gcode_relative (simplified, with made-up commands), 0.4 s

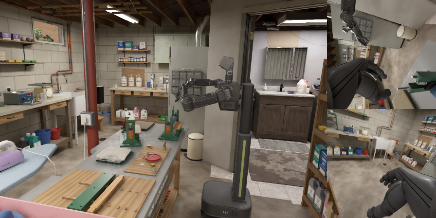R 575 -505 311, 36 31 -88, 74 -67 7, 64, tips 13 1 104, 18 77 106, 3 78 106, -10 78 102, -23 77 91. L 529 -97 296, 57 -6 -82, -1 100 -8, 23, tips 12 -21 105, 20 -57 105, 5 -58 105, -8 -33 56, -18 -33 50. Base. Camera 112 2060 667, 24 -95 -20, -97 -25 2

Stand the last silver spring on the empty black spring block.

T1 G91 G1 X0.0 Y0.0 Z0.0 A0.0 B0.0 C0.0 S63.8
T2 G91 G1 X0.4 Y-0.1 Z1.7 A0.0 B0.0 C0.0 S23.6
